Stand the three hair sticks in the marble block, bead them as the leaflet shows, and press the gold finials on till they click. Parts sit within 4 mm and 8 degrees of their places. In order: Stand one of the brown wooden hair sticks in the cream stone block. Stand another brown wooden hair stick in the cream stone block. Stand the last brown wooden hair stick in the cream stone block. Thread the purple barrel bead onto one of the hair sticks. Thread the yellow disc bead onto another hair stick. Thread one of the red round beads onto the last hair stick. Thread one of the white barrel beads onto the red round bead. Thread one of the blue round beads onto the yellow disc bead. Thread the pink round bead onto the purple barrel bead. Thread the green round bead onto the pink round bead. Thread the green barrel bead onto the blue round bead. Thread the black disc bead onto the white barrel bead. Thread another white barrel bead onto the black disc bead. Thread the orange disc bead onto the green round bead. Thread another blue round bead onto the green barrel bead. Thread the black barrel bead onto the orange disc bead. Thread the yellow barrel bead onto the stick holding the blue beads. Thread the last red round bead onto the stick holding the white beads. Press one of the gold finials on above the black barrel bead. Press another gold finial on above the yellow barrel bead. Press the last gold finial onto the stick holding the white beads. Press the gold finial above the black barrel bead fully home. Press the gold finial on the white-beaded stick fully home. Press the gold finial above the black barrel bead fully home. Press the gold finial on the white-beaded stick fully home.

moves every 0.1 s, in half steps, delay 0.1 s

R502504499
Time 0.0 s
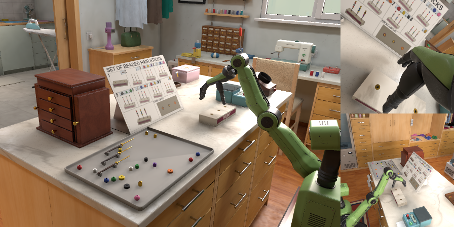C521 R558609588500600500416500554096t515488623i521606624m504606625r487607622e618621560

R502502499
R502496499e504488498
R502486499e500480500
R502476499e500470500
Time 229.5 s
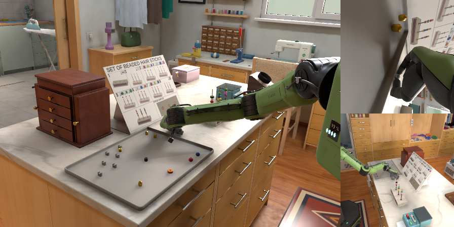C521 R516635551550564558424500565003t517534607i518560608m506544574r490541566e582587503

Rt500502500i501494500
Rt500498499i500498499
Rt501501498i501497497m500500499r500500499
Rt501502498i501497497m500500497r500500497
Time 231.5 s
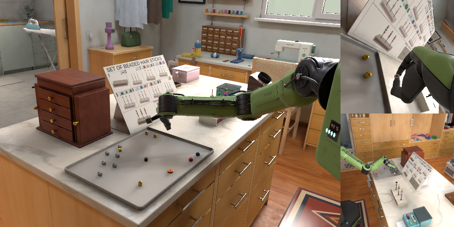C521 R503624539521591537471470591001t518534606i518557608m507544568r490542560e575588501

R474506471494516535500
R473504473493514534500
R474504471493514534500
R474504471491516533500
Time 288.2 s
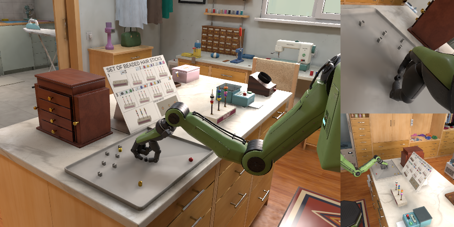C521 R487636486500600500408500540010t517529607i518565608m506543574r490540566e576613458

Rt500504500i500496500
Rt500505500i500495500
hold
Ri500495500
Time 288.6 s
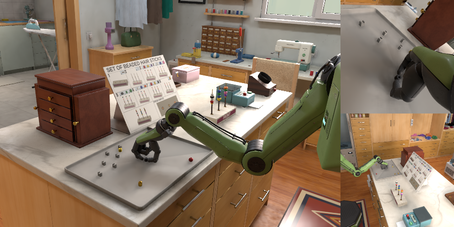C521 R487636486500600500408500540004t517533607i518561608m506543574r490540566e576614458

Ri500495500
Rt500502499
Rt500499499i500499499
Rt501501498i501498498m500500498r500500498
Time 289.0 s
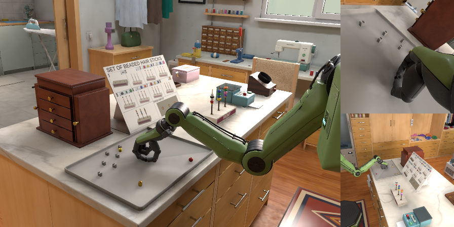C521 R487636486500600500408500540002t517534607i518558608m506543574r490540566e576613458

R498500500t501502498m500500497r500500497
R498482500t501504499i501497499m500500497
R501460504500502498500m500500497r500500497
R509446523499508494500i500497499m500500497r500500497
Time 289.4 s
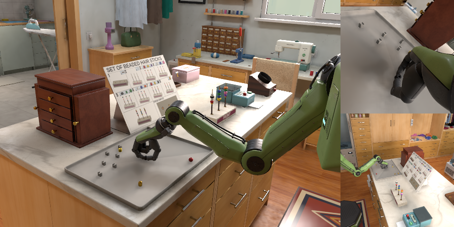C521 R487632487500600500408500540001t518534606i519557607m506543570r490540563e574612459

R520442547498516488500t500503499i500496499m500500497r500500497
R531450569498524486500m500500497r500500497
R541460585500526484500m500500497r500500497
R547468594503526482500
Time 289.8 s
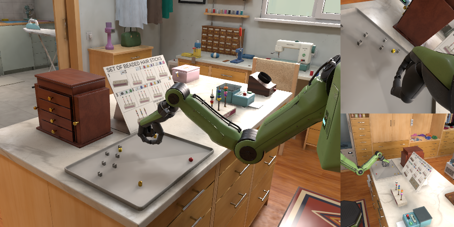C521 R493621499510600498416509553001t518534606i519557608m506544566r490540559e571606469

R551470594503528482500m500501498r500501499
R553474594502528484500
R554474592504528486500
R556474593504530488500i501496498r499501499
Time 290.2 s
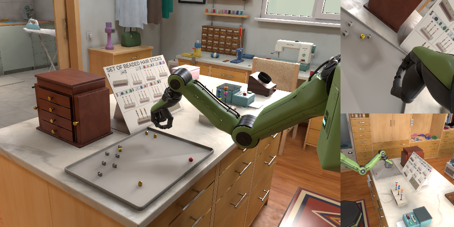C521 R504615519520598497430517569001t518534606i519557608m506545565r490541558e572599482

R559476593504530488500
R561474594503530490500
R562474590503530492500
R562474588505530493500
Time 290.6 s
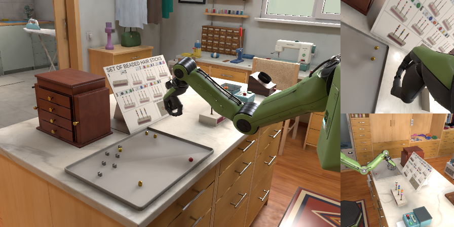C521 R516609538526596494449519583001t518534606i519557608m506545565r489542557e575592493

R564474588505532495500
R566474588505532497500
R567474586506532499500
R567472584506530501500
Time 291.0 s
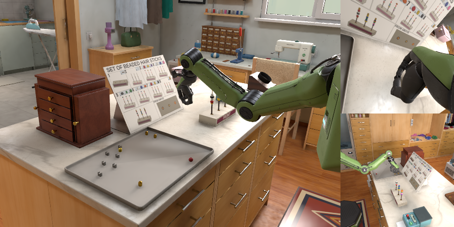C521 R529603556527596490470518594001t518534606i519557608m506545565r489542557e580584503

R569472583506530501500
R571472581508530503500
R572472579509530505500
R574472579509530505500
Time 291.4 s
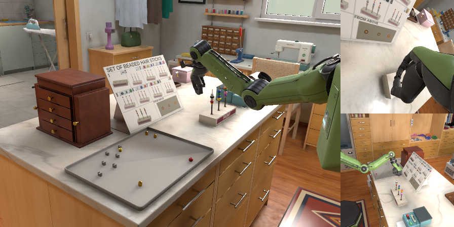C521 R543597574523597489491513599001t518534606i519557608m506545565r489542557e586576511

R576474577509530507500
R576476575511530508500
R578478574511530510500
R580482574510530512500
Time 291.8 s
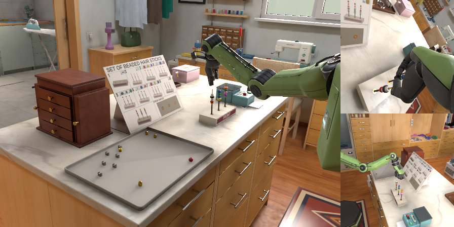C521 R558591590515599491512507599001t518534606i519557608m506545565r489542557e593568516

R581486572512530512500
R579494568514528512500
R572502561512526512500
R554512546508520511500
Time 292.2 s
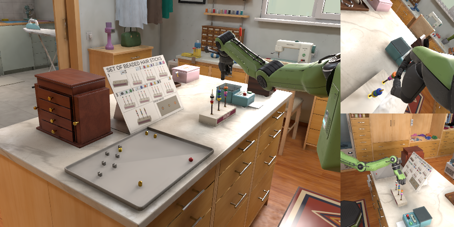C521 R574590605504600497532501595001t518534606i519557608m506545565r489542557e600561520

R534518531507514509500
R516514514
hold
R500502498
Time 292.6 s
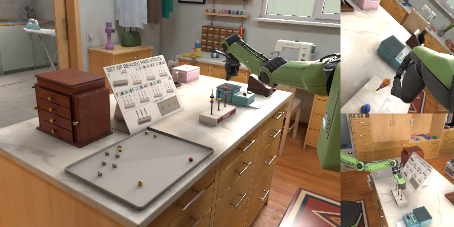C521 R579592610500600500538500592001t518534606i519557608m506545565r489542557e601560521

hold
R498504498
R492508501500496500500
R486514502500492500500
R488516502
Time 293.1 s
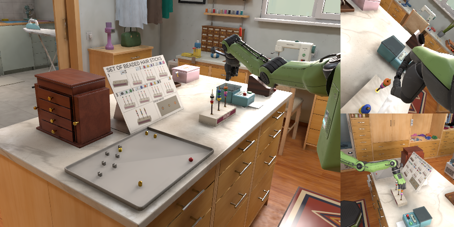C521 R578593610500600500536500593001t518534606i519557608m506545565r489542557e600560520

R494518501
R500516500
R500516498500502500500
R500510498
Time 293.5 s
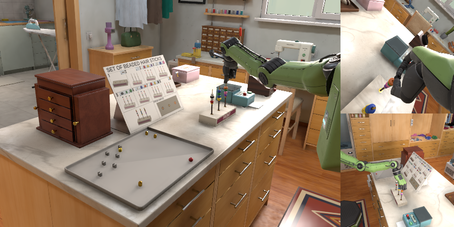C521 R577596610500600500535500594001t518534606i519557608m506545565r489542557e600561520

hold
hold
R500508500
R498514500
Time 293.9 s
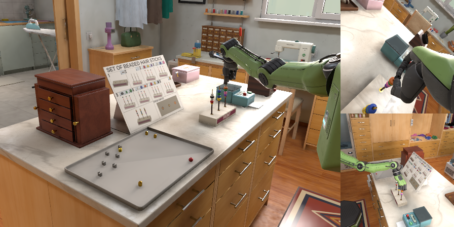C521 R577597610500600500536500593001t518534606i519557608m506545565r489542557e600561520

R498518498
R498516498500502500500
R500512498t500503499i500495497
R500508498
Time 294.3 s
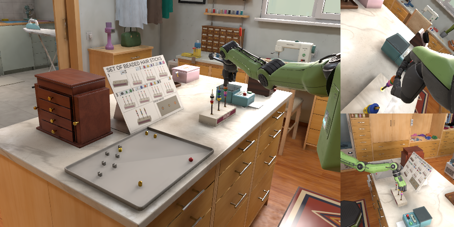C521 R577600610500600500536500593001t518534606i519557608m506545565r489542557e599562520

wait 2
R500502498
hold
Rt500502500i501496498
R500500500t500501500i500499499
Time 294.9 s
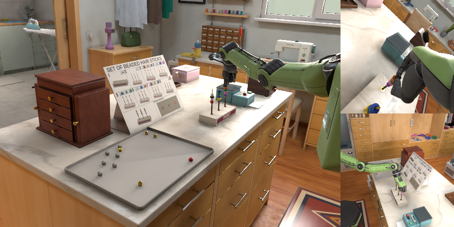C521 R577600610500600500536500593002t518534606i518557608m506545565r489542557e599562520

Rt500499500i500501500
R500498498t500498500i500502500
R500494498t500496501i499503500
R500480498t500495501i499504500
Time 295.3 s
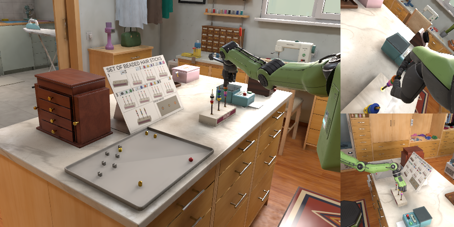C521 R577599610500600500536500593005t517532607i518559608m506545565r489542557e599561520

R496466497500496500500t500497500i499506500m500499504r500499504
R476460482496488497500t500499499m500500506r500499505
R452466467490480497500t500501499i500502500m500500506r501498506
R426488451487474494500m500500505r501499505
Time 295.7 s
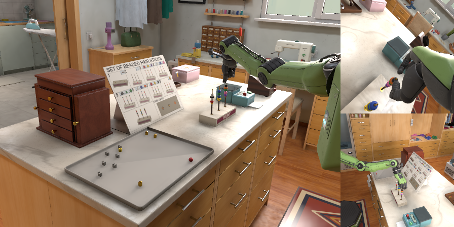C521 R572592607501600497529502596011t517529607i517565608m506544570r490541562e598560520

R413508441483472494500m500499504
R410522437483472494500r500500502
R412524435485474494500
R414528435487474494500
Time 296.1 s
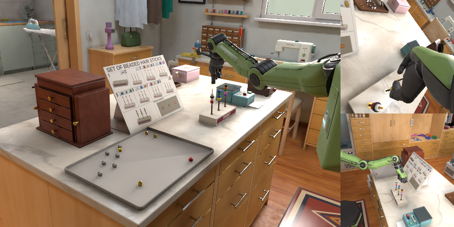C521 R554595594508599487510512599009t517529606i518564608m506543574r490540566e588563516

R415528433486474496500
R415528433488472496500
R415528431490472497500
R417528432490472497500
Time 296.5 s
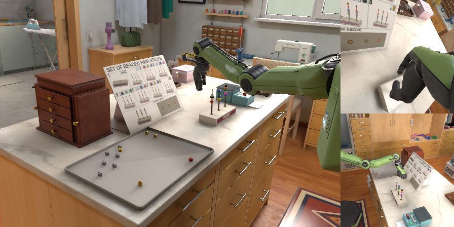C521 R536600579514597481491520598009t517529606i518564608m506543574r490540566e579567511

R417528430490472499500
R417526430492470499500
R417526428494470499500
R420526426496470501500
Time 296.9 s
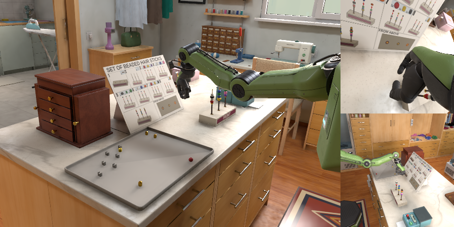C521 R519605564520596479471526592009t517529606i518564608m506543574r490540566e571570504

R420526426497472504500
R420526426497472504500
R420524424499470506500
R420524422499470506500
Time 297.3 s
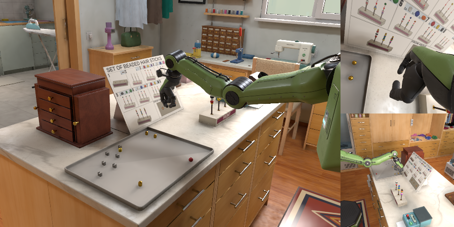C521 R503610549522596483451526583009t517529606i518564608m506543574r490540566e563575495

R422524422501472508500
R424524423501472508500
R425524419503472510500
R425524419502472512500
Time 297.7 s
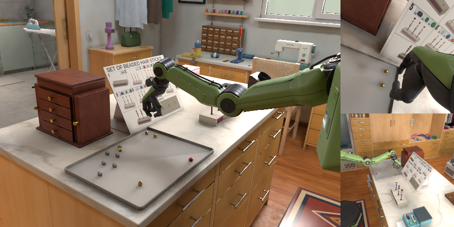C521 R487615532519597488434522571009t517529606i518564608m506543574r490540566e557578486

R425526417504472513500
R427526417504472515500
R431528415506472517500
R437532420506474517500
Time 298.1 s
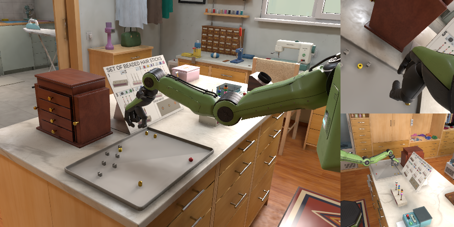C521 R472620515511599494418512557009t517529606i518564608m506543574r490540566e554583476

R442536427506476517500
R457536445506482515500
R473532464506488513500
R486520482503494507500
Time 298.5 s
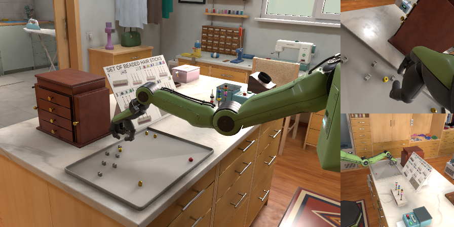C521 R463627504501600500411501545009t517529606i518564608m506543574r490540566e553588469

hold
R498502498
hold
R500506498
R499520496500498500500
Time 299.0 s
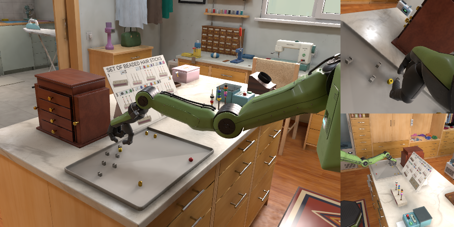C521 R462628503500600500410500544009t517529606i518564608m506543574r490540566e553588468

R499534494
R499540494
R499538496
R498524498
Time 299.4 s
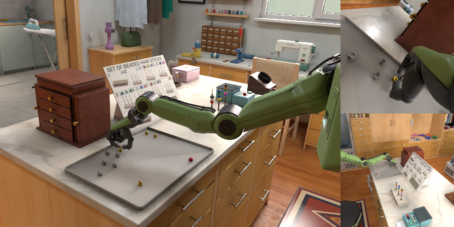C521 R462634502500600500410501543009t517529606i518564608m506543574r490540566e553589468

hold
hold
Rt500504500i500496500
Rt500505500i500495500
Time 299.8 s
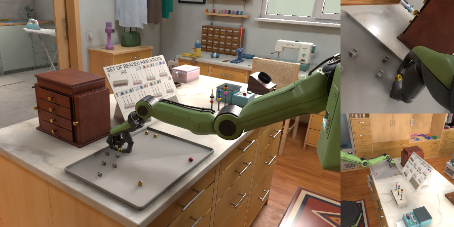C521 R462636502500600500410500543008t517530606i518564608m506543574r490540566e553589468

Ri500495500
Ri501495500
Ri501495500
Rt500498499i500499499
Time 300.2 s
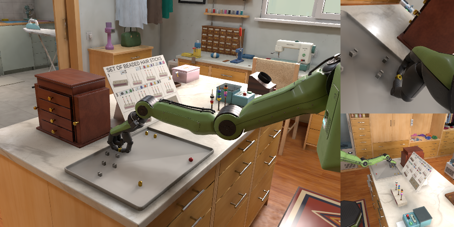C521 R462636502500600500410500543002t517534607i519558608m506543574r490540566e553589468

Rt500501498i500498498m500500499r500500499
Rt501502498m500500497r500500497
R500498502t501504499i501497499
R500480500m500500497r500500497
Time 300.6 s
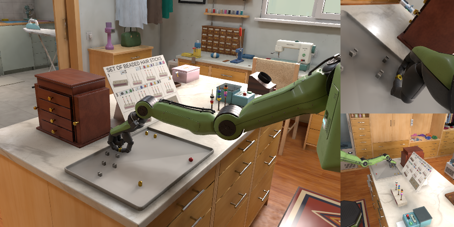C521 R462636502500600500410501543001t518534605i519557607m507543571r490540563e553589468

R502460502500502500500m500500497r500500497
R514448518495510495500t500503499i500496499m500500497
R529444536491520491500m500500497r500500497
R546448557490528488500t500504499m500500497r500501498
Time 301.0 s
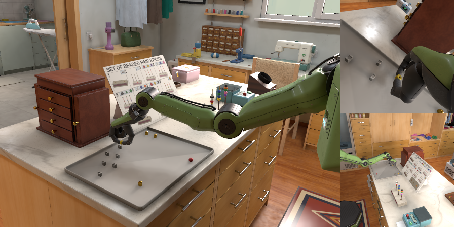C521 R465626505503600496413504550001t518534606i518557608m507543568r490540560e553587470

R561458571490532484500
R568466578492534485500
R570472579494532485500m500501498r500501499
R574474579494532487500
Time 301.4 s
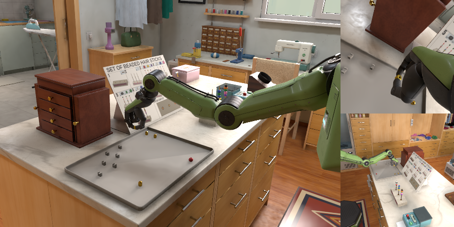C521 R478618520511599489428516568001t518534606i518557608m507543565r490541558e556583480

R576474577496534487500
R578474576497534490500
R580474576497534490500
R582476576499534492500
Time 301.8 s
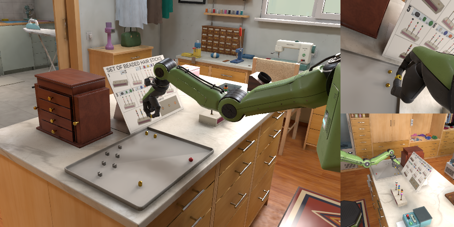C521 R494612536515597482448523583001t518534606i518557608m507544564r490542558e561580489

R582476574501534492500
R583474570501534494500
R583472570503534494500
R585472569505534497500
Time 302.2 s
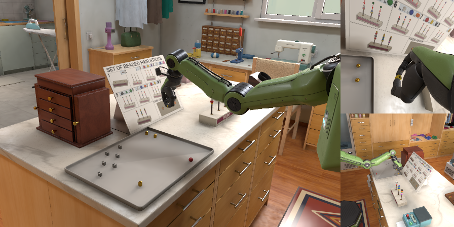C521 R511606552514597479472524593001t518534606i518557608m507544564r490542558e568577498

R587474567505536497500
R587474567504536499500
R586474565506534499500
R586472563508534499500
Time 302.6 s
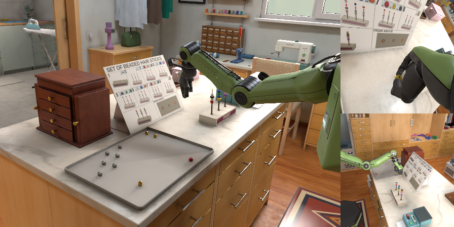C521 R528600566510597480497521598001t518534606i518557608m507544564r490542558e577574506

R588474561510534499500
R590474561512534502500
R590474561514534502500
R589474559514534502500
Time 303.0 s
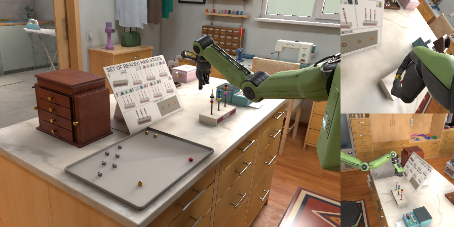C521 R546594580504599486521513597001t518534606i518557608m507544564r490542558e587571513

R589478557516534502500
R585486553516532502500
R578496547516530502500
R559508537512522502500
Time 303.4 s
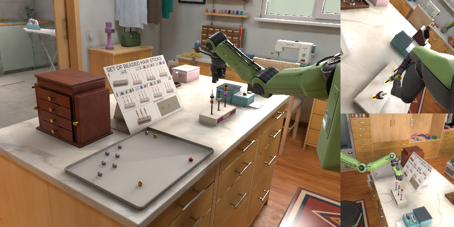C521 R563590592500600496543504590001t518534606i518557608m507544564r490542558e597568517

R539516522508516499500
R519512509
hold
hold
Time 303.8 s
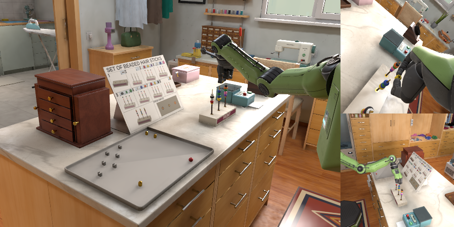C521 R568592595500600500550500587001t518534606i518557608m507544564r490542558e600568518

hold
R492510501500494500500
R483516504500490500500
R485518504
R494516501
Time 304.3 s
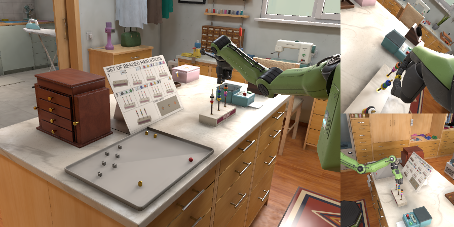C521 R566594596500600499546501589001t518534606i518557608m507544564r490542558e599569518

R500516500
R502516498500502500500
R500512498
hold
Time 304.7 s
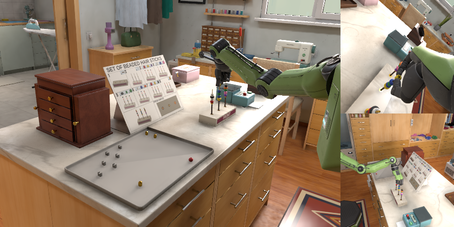C521 R566596596500600499546501589001t518534606i518557608m507544564r490542558e598570517

hold
Rt501503499i501495497r500501499
hold
R500508498
